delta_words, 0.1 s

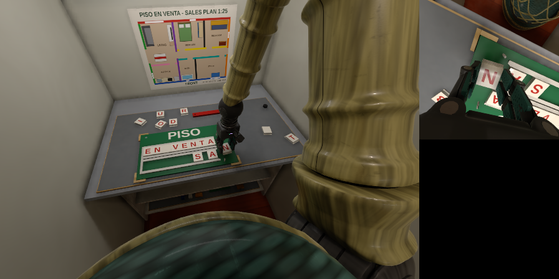R 74 576 479, 0 100 6, -95 2 -32, 44. Head -25 48. Camera 648, 0 74 67, 100 0 0

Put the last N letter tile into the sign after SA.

R right 5 up 1 near 3 tipnear 3 cw 6 close 4
